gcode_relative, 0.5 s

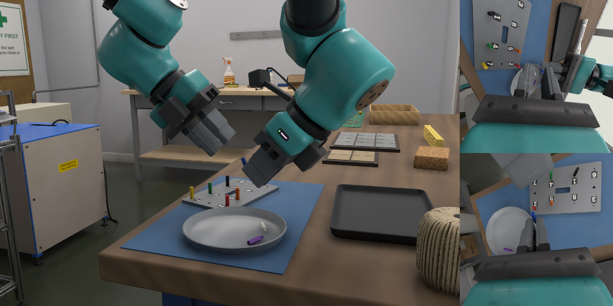R 716 -32 67, -13 66 -74, 99 13 -6, 5. L 717 43 108, 36 -58 -73, 12 -75 66, 22. Camera 249 -349 224, 77 60 -22, 62 -79 -2

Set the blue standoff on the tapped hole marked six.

T1 G91 G1 X1.7 Y0.0 Z1.0 A-0.4 B5.8 C-6.3 S0.0
T2 G91 G1 X1.2 Y-23.2 Z1.0
